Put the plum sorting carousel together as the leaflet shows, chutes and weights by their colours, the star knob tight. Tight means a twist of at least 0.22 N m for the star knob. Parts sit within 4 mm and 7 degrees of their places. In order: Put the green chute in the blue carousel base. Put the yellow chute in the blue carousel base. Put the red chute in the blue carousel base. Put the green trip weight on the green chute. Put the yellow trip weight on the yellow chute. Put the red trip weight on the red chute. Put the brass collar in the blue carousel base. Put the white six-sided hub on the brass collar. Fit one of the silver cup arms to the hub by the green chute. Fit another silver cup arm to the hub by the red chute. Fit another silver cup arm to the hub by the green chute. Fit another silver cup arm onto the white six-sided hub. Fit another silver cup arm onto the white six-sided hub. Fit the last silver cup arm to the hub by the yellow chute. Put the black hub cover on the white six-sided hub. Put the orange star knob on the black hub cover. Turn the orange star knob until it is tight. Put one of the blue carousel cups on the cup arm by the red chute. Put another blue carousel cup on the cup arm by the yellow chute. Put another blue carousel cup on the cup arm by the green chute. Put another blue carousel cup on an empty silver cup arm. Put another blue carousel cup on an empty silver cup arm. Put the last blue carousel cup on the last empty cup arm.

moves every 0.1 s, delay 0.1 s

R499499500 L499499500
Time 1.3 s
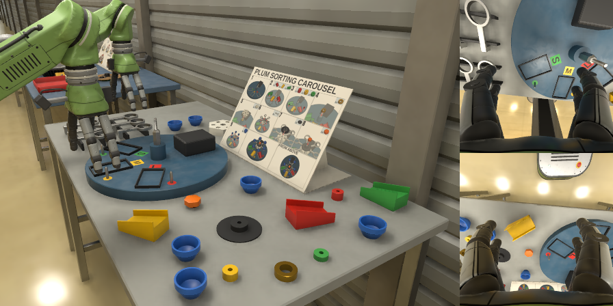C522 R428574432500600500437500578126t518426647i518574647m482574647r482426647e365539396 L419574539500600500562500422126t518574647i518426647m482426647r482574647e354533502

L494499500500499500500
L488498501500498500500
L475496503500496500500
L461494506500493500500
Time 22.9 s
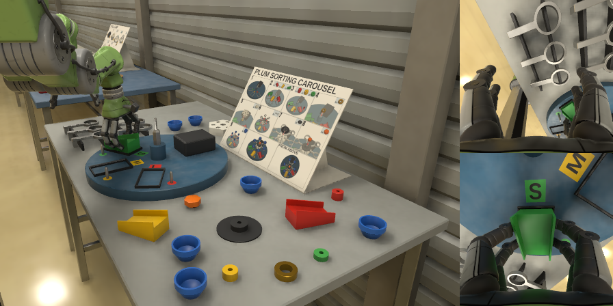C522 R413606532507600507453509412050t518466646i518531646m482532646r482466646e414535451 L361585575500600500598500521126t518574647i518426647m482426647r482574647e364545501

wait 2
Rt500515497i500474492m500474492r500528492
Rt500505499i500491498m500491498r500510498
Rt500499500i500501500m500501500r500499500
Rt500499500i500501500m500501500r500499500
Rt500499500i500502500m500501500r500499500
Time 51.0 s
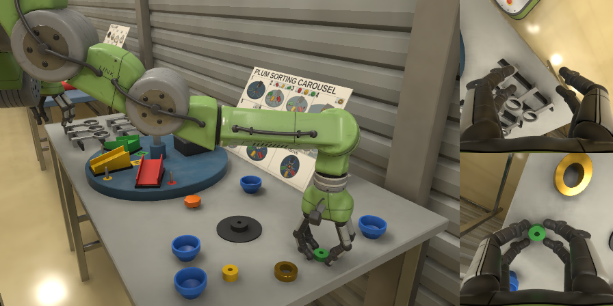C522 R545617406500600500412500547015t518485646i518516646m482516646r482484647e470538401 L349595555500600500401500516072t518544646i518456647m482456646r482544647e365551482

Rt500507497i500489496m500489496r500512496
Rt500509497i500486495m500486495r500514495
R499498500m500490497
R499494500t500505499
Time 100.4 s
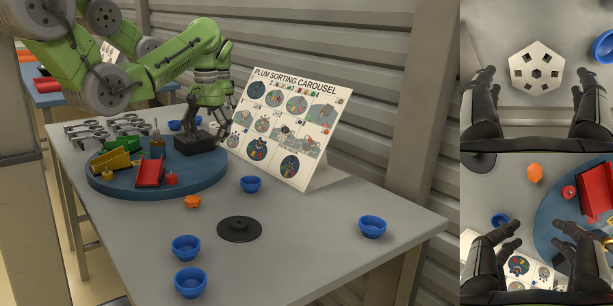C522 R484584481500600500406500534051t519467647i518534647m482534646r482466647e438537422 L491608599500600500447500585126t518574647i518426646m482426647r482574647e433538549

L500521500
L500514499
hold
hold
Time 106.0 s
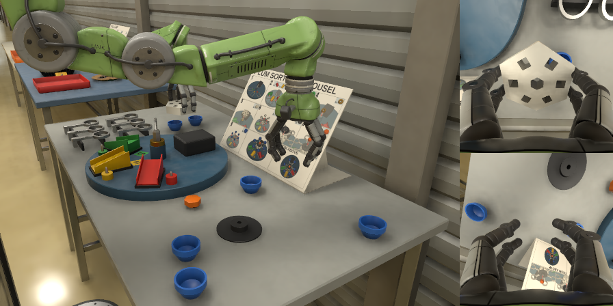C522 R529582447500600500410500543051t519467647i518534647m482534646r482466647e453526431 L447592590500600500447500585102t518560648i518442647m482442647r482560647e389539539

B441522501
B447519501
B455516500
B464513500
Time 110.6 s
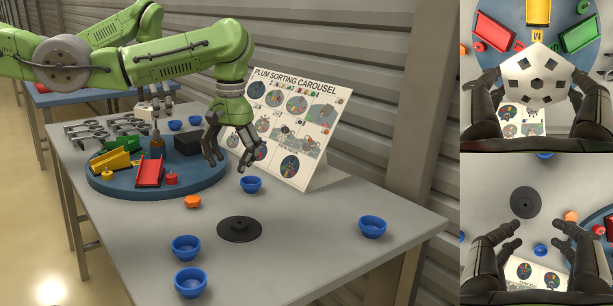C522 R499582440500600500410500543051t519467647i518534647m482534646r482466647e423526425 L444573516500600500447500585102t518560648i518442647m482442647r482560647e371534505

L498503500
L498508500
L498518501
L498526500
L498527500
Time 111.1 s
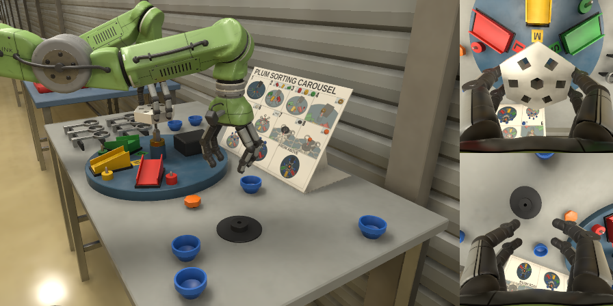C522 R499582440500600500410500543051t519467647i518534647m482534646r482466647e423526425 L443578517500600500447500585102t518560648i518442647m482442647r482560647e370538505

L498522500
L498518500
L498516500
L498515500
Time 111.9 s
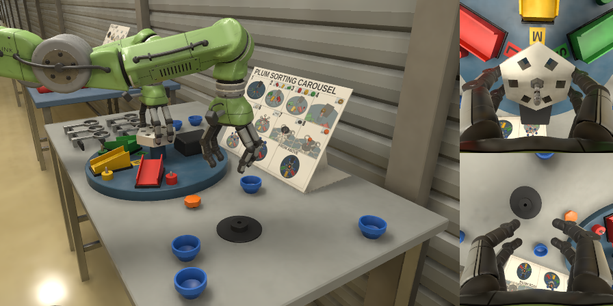C522 R499582440500600500410500543051t519467647i518534647m482534646r482466647e423526425 L443593516500600500447500585102t518560648i518442647m482442647r482560647e367542505

hold
L498500501t500483502i500530500m500530500r500466500
Lt500494501i500510501m500510501r500489501
L498499500t500501500i500499500m500499500r500501500
Lt500501500i500499500m500499500r500501500
L499499500t500502500i500499500m500499500r500502500
Lt500502500i500499500m500498500r500502500
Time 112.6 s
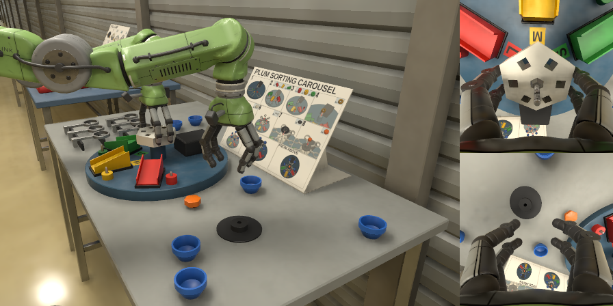C522 R499582441500600500410500543051t519467647i518534647m482534646r482466647e423526425 L443593516500600500447500585108t518564648i518440647m482439647r482563647e367542505

Lt500506499i500495500m500495500r500506500
Lt500509499i500489500m500489500r500511500
Lr500508500
Lr500503500
hold
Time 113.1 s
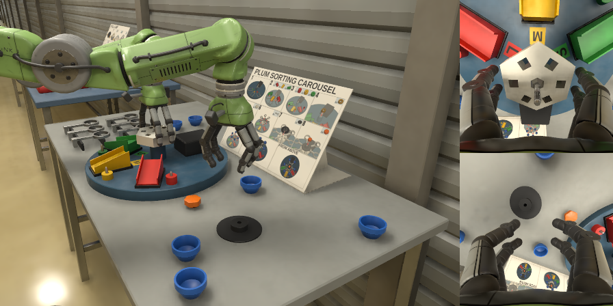C522 R499582440500600500410500543051t519467647i518534647m482534646r482466647e423526425 L443593516500600500447500585126t518572647i518429647m482429647r482573647e367542505

hold
L498498500
L498495500
L498489501
L499483501
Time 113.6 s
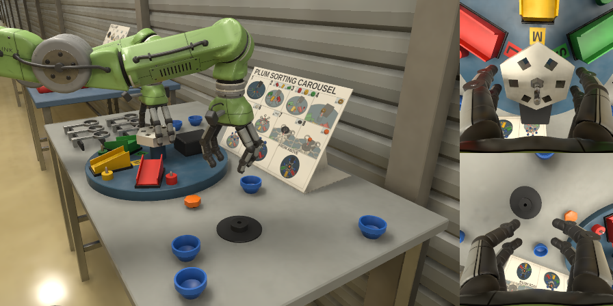C522 R499582440500600500410500543051t519467647i518534647m482534646r482466647e423526425 L443592516500600500447500585126t518573647i518428647m482428647r482572647e368542505

L499481500
L499483500
hold
hold
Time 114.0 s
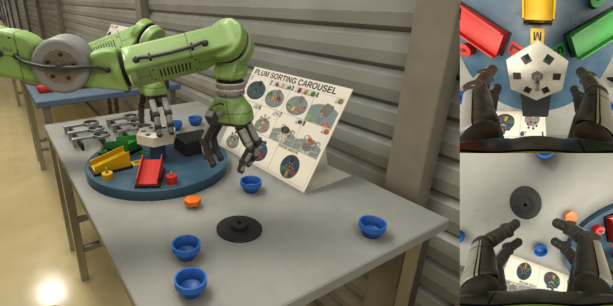C522 R499582440500600500410500543051t519467647i518534647m482534646r482466647e423526425 L443585517500600500447500585126t518573647i518428647m482428647r482572647e368540505

L498499500
hold
hold
L494494502t500495500i500504499m500503499r500496499
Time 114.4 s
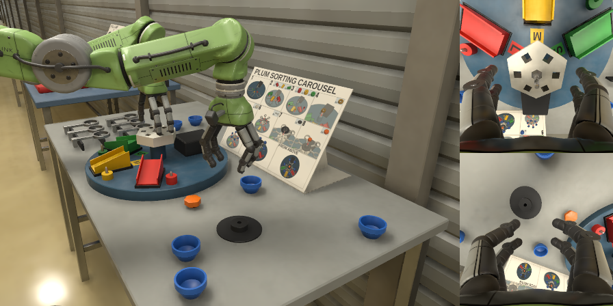C522 R499582440500600500410500543051t519467647i518534647m482534646r482466647e423526425 L443585516500600500447500585126t518573647i518428647m482428647r482572647e369540505

L488487504t500489500i500509500m500509500r500491500
L479478508499500501500t500488500i500511500m500511500r500489500
L469474512t500490500i500511500m500511500r500489500
L459484519499500502500t500493500i500511500m500511500r500489500
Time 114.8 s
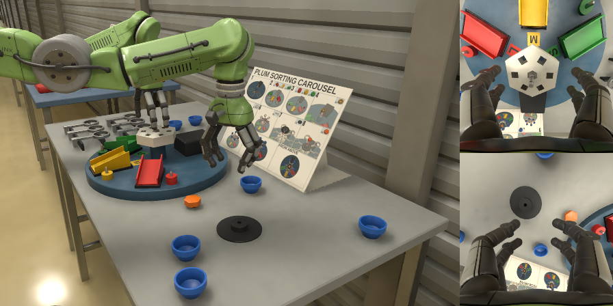C522 R499582440500600500410500543051t519467647i518534647m482534646r482466647e423526425 L438579519500600499447500585107t518561647i518438647m482438647r482562647e363539506

L451500525499500503500t500495500i500511500m500511500r500489500
L448514529499500503500t500495500i500511500m500511500r500489500
L447520530499500503500t500494500i500511500m500511500r500489500
L447522531499500503500t500493500i500511500m500511500r500489500
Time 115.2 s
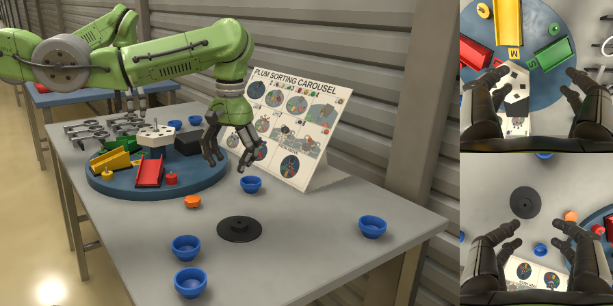C522 R499582440500600500410500543051t519467647i518534647m482534646r482466647e423526425 L418579529498600498447501585086t518554647i518451647m482451647r482549647e348542507

L447523532499500503500t500492500i500505500m500509500r500496500
L447523532499500503500t500492500i500505500m500505500r500495500
L447523531499500503500t500491500i500504500m500503500r500496500
L447523531499500503500t500500499i500506499m500506499r500494499
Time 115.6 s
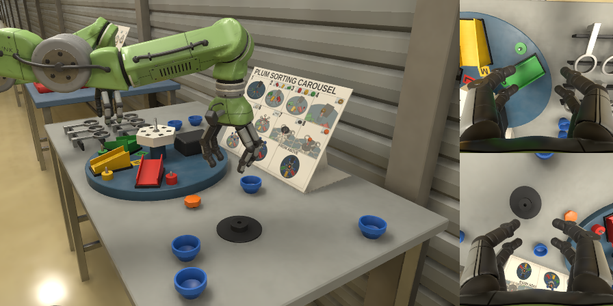C522 R499582441500600500410500543051t519467647i518534647m482534646r482466647e423526425 L397588541495600496447501585069t518544647i518459647m482461647r482541647e334547506

L447523531499500503500t500487498i500525495m500524495r500475495
L450521529t500497500i500501500m500500499r500499500
L454519525500500502500i500495501m500494501r500505501
L465514518500500502500
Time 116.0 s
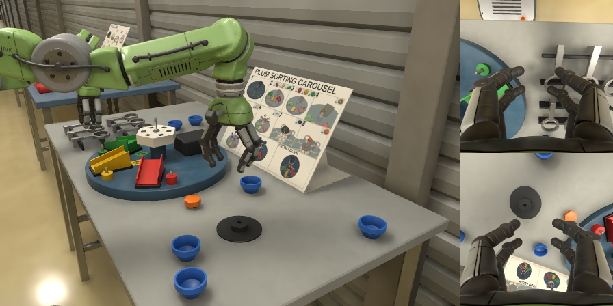C522 R499582441500600500410500543051t519467647i518534647m482534646r482466647e423526425 L376597553493600494447501585048t518536646i518472646m482471645r482529646e326550504

L477510512
L489505506
hold
L499500500501500501500
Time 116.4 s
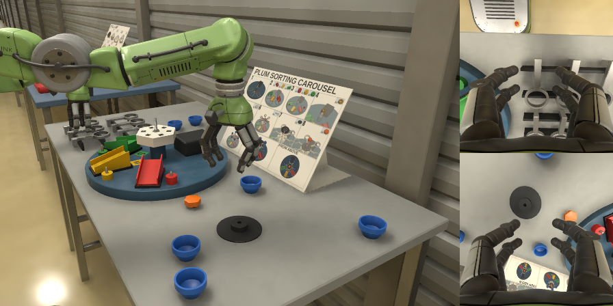C522 R499582441500600500410500543051t519467647i518534647m482534646r482466647e424526425 L368601558491599493447501585059t518538647i518463647m482462647r482538647e325550503

hold
hold
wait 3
L500500499
hold
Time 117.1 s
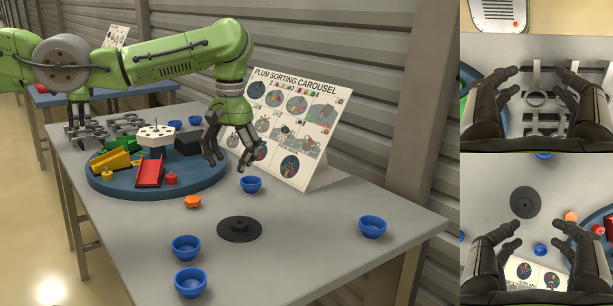C522 R499582441500600500410500543051t519467647i518534647m482534646r482466647e423526425 L368601558490599494447500585059t518538647i518463647m482462647r482538647e325550503

hold
hold
L499506500t500494500i500506500m500506500r500494500
L499514501t500489500i500511500m500511500r500489500
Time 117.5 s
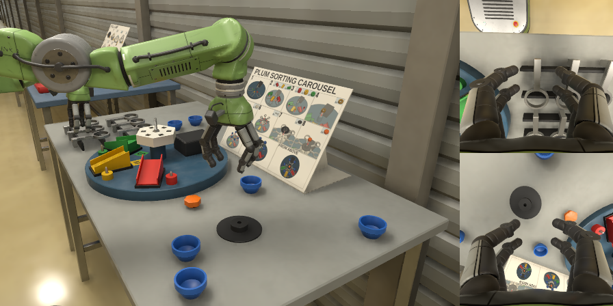C522 R499582441500600500410500543051t519467647i518534647m482534646r482466647e423526425 L369602558490599494447500585058t518537647i518463647m482463647r482537647e325551503

L499519501t500488500i500512500m500512500r500488500
L499519500t500488500i500512500m500512500r500488500
L499515500t500488500i500513500m500513500r500487500
L499509500t500488500i500513500m500513500r500487500
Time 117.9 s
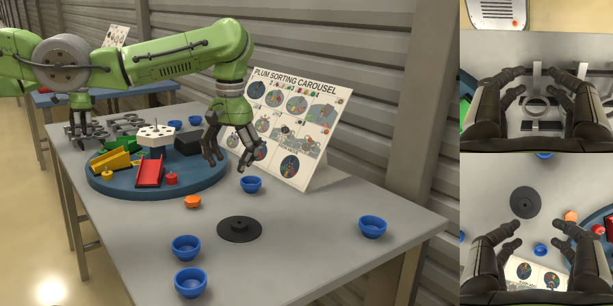C522 R499582441500600500410500543051t519467647i518534647m482534646r482466647e423526425 L369610558490599494447500585028t518522647i518478647m482477647r482523647e325553503

Lt500494500i500506500m500507500r500493500
Lt500490496i500515494m500515494r500485494
Lt500478490i500531484m500530484r500470484
L499499499t500469481i500542471m500542471r500458471
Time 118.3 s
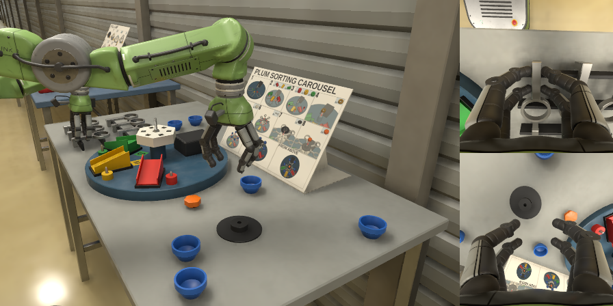C522 R499582441500600500410500543051t519467647i518534647m482534646r482466647e423526425 L369611558490599494447500585010t518513646i518487646m482487645r482513645e325553503

L499495499t500468480i500544469m500543469r500456469
L499490500t500468480m500543469
L499482500r500458470
L499477500t500469481
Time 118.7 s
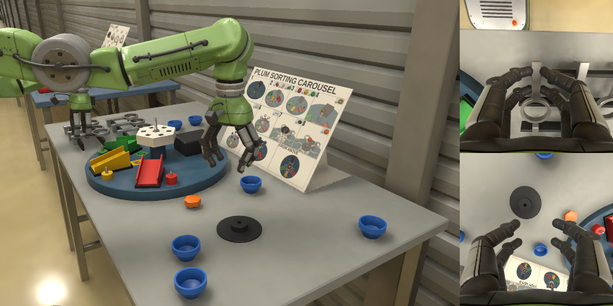C522 R499582441500600500410500543051t519467647i518534647m482534646r482466647e423526425 L368607558490599494447500585009t518512645i518487645m482487645r482512645e325552503

L499477500
L499481500
L499489499i500543470m500542470r500458471
hold
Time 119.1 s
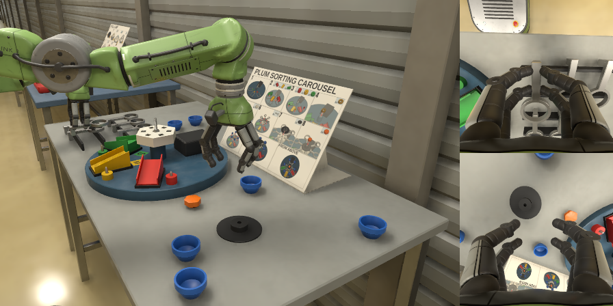C522 R499582441500600500410500543051t519467647i518534647m482534646r482466647e423526425 L368599558490599494447500585009t518512645i518487645m482487645r482512645e325550503

hold
hold
L507497497500495500500
L516494493500489499500
L531489487501479499500
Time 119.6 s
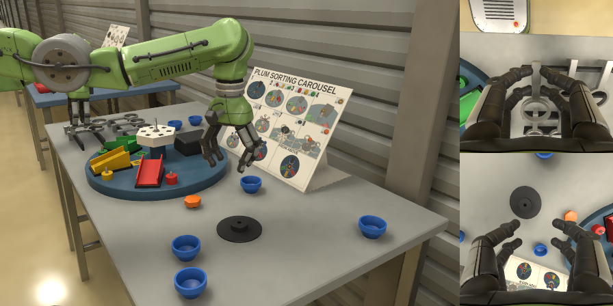C522 R499582441500600500410500543051t519467647i518534647m482534646r482466647e423526425 L371598557491599494443500582009t518512645i518487645m482487645r482512645e326550504

L543484481502470499500e516496509
L553480477502464499500
L557479475501461498500
L559479475500459498500
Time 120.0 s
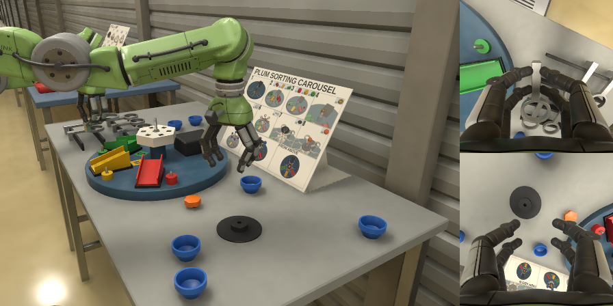C522 R499582441500600500410500543051t519467647i518534647m482534646r482466647e423526425 L389592549494600493414498550009t518512645i518487645m482487645r482512645e335549508

L558478475500459498500
L558478475499460498500
L557479474499460498500
L556483475498461498500
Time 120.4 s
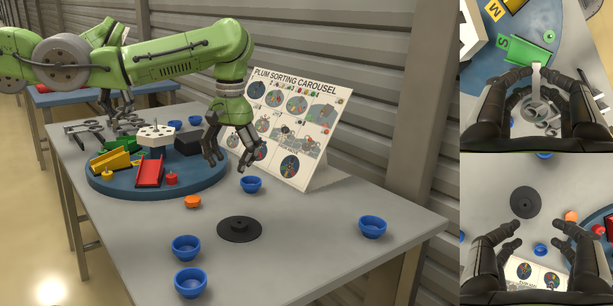C522 R499582441500600500410500543051t519467647i518534647m482534646r482466647e423526425 L414584539500600492400500495009t518512645i518487645m482487645r482512645e351547512

L551488477498464499500
L539492483498472499500
L524496489498482498500
L510498495499491498500
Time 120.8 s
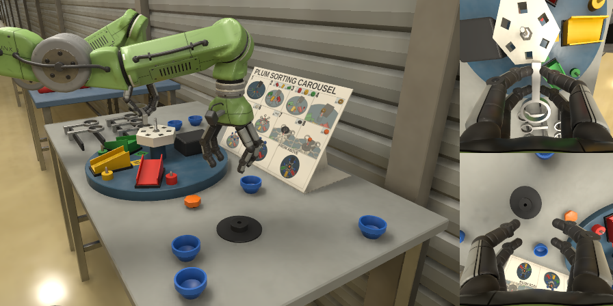C522 R499582441500600500410500543051t519467647i518534647m482534646r482466647e423526425 L434580530504599491413499451009t518512645i518487645m482487645r482512645e363545512

hold
hold
hold
hold
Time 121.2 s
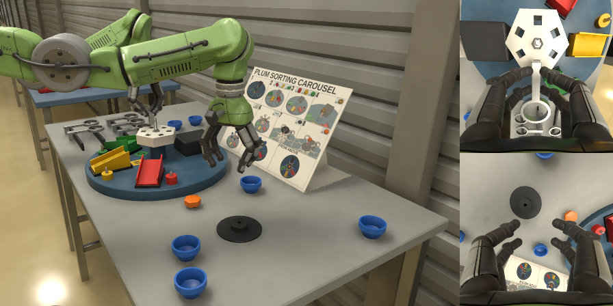C522 R499582440500600500410500543051t519467647i518534647m482534646r482466647e423526425 L435580530506599490415500447009t518512645i518487645m482487645r482512645e363545512

hold
hold
L499499500
hold
hold
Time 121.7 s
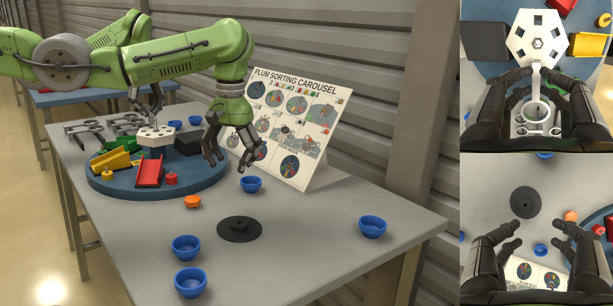C522 R499582440500600500410500543051t519467647i518534647m482534646r482466647e423526425 L435580530506599490415500447009t518512645i518487645m482487645r482512645e363545512

hold
hold
L498499501
hold
Lt500470481m500542471r500459472
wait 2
L498503500
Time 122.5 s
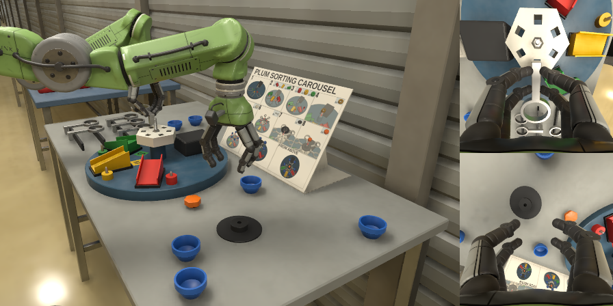C522 R499582441500600500410500543051t519467647i518534647m482534646r482466647e423526425 L435580530506599490415500447009t518512645i518487645m482487645r482512645e363545512

L497508500500499500500
L497512500t500469481i500543469m500543470r500458471
L498514500
L499515500
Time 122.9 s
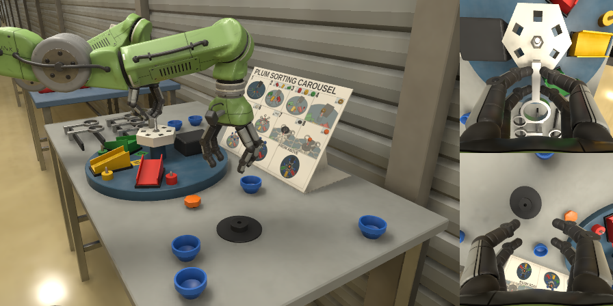C522 R499582441500600500410500543051t519467647i518534647m482534646r482466647e423526425 L435585530506599490415500447009t518512645i518487645m482487645r482512645e361546512

L499513500
L499507500
hold
hold
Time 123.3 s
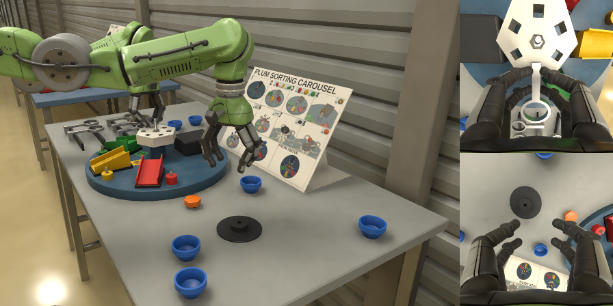C522 R499582440500600500410500543051t519467647i518534647m482534646r482466647e423526425 L435589530506599490415500447009t518512645i518487645m482487645r482512645e361547512

Lt500476487i500535479m500534480r500467480
L498499501t500491496i500513495m500513495r500488495
Lt500501500i500500501m500500501r500500501
Lt500501500i500499500m500499500r500501500
Lt500501500i500498500m500499500r500501500
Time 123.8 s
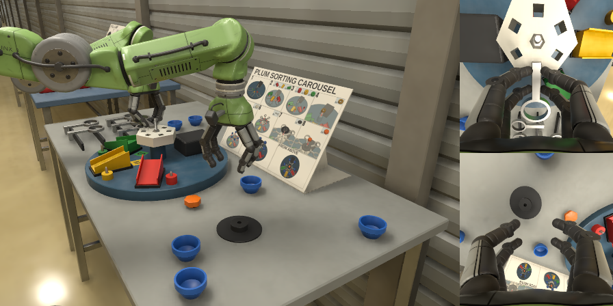C522 R499582440500600500410500543051t519467647i518534647m482534646r482466647e423526425 L435588530506599490415500447013t518515646i518486646m482485647r482515646e361547512

Lt500501500i500498500m500499499r500501499
Lt500505500i500494500m500495499r500505499
Lt500509500i500491500m500491500r500508500
Lt500510501i500489501
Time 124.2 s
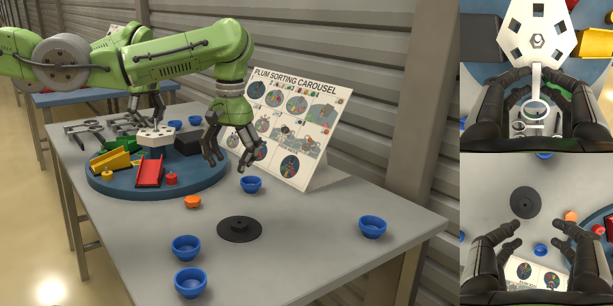C522 R499582441500600500410500543051t519467647i518534647m482534646r482466647e423526425 L435588530506599490415500447022t518519646i518481646m482481646r482519646e361547512

Lt500509501i500490501m500495501r500505501
Lt500508501i500490501m500495501r500505501
L499499500t500513499i500485500m500491500r500510500
L498496500t500518499i500480499m500486500r500514500
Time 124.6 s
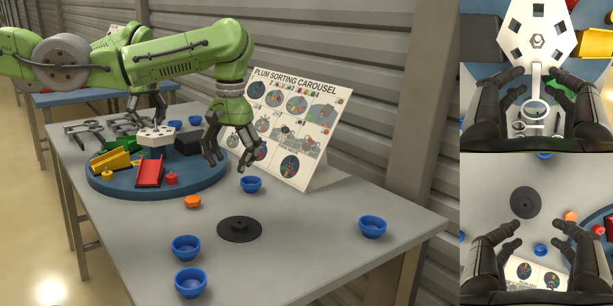C522 R499582440500600500410500543051t519467647i518534647m482534646r482466647e423526425 L435588530506599490415500447045t518531647i518470646m482473647r482526647e361547512

L497489501500501500500t500511499i500481499r500512500
L490484505500505500500t500502500i500494500
L478485512501512500500t500496501i500504501
L465490520501520500500i500507501
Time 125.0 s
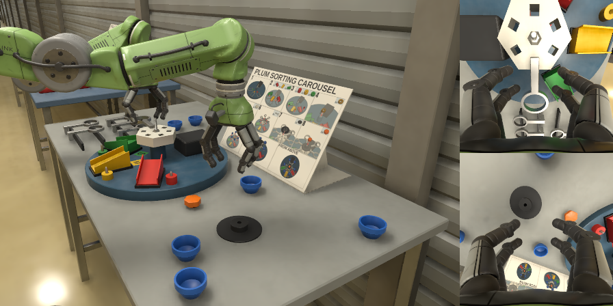C522 R499582440500600500410500543051t519467647i518534647m482534646r482466647e423526425 L431583532505599491412500453067t518540646i518456646m482462647r482537647e359547512

L453496527502527501500
L446500531502531501500i500503500
L442502532501533501500
L443506533501533501500
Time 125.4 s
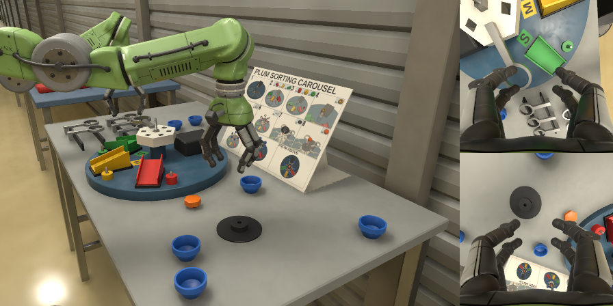C522 R499582441500600500410500543051t519467647i518534647m482534646r482466647e423526425 L410583544502600491400501493060t518538647i518462646m482462646r482538647e346546513

L444513532501533502500
L445519532501533502500
L446521531500532502500
L445522531500532502500
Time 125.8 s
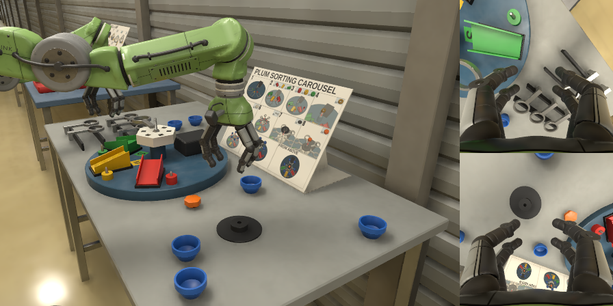C522 R499582441500600500410500543051t519467647i518534647m482534646r482466647e423526425 L388589557497600492408500538060t518538647i518462646m482462646r482538647e335546511

L445521531500532502500
L446521530499531501500
L449519529499530501500
L457516524500525502500
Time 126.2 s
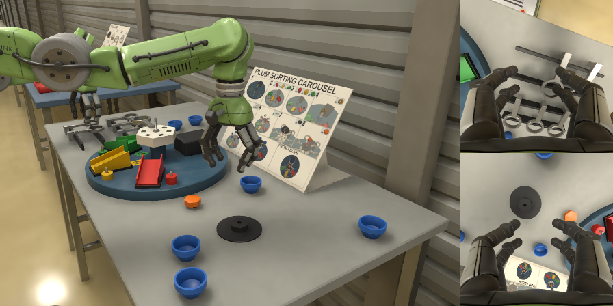C522 R499582441500600500410500543051t519467647i518534647m482534646r482466647e423526425 L366598570493599492433501574060t518538647i518462646m482462646r482538647e329547511

L470512517500518502500
L482507510500510501500
hold
L497500500501502500500
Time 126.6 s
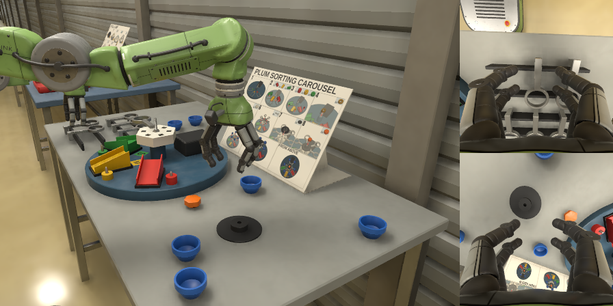C522 R499582441500600500410500543051t519467647i518534647m482534646r482466647e423526425 L358601575491599493446501584060t518538647i518462646m482462646r482538647e328547511

Le500479499
Le500479500
Le501479501
Le501479501
Le501479501
Le501479501
Le501479501
